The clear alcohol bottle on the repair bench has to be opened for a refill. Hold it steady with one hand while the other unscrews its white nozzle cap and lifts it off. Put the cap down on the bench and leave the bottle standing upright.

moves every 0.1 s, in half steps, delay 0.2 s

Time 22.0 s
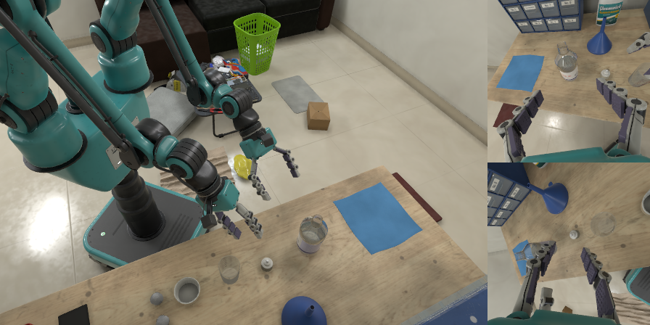C551 R502676333548585479417552522055e410550372 L526674366549568446426500433104e444558439

hold
hold
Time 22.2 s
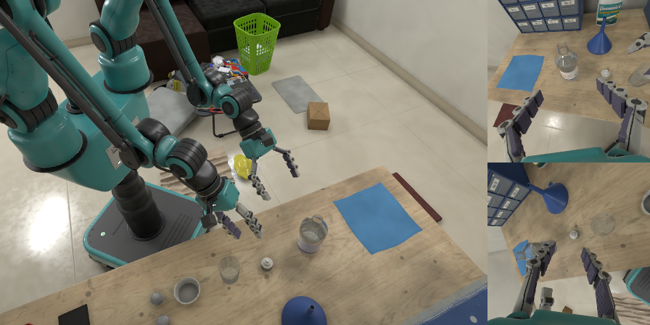C551 R502676333548585479417552522055e410550372 L526674366549568446426500433104e444558439

done
